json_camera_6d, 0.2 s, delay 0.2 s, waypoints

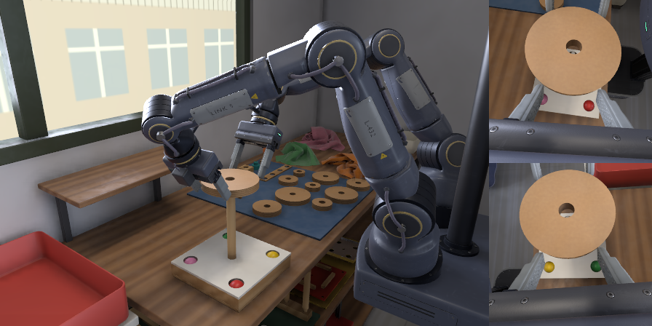R 7 18 937, -31 93 -16, -82 -18 54, 74. L -75 59 823, 32 62 72, 83 18 -53, 74. Base. Camera 591, 0 -94 -34
{"right": {"position": [0.007, 0.018, 0.937], "rotation": [-0.472, -0.304, -0.828, -0.824, -0.183, 0.537], "gripper": 0.074}, "left": {"position": [-0.075, 0.059, 0.823], "rotation": [0.460, -0.765, 0.451, 0.826, 0.184, -0.532], "gripper": 0.074}, "base": [0.000, 0.000, 0.000]}

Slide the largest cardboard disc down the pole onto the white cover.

{"right": {"position": [0.006, 0.040, 0.941], "rotation": [-0.468, -0.313, -0.826, -0.823, -0.185, 0.537], "gripper": 0.074}, "left": {"position": [-0.073, 0.080, 0.833], "rotation": [0.470, -0.765, 0.440, 0.818, 0.190, -0.543], "gripper": 0.074}, "base": [0.001, 0.001, 0.000]}
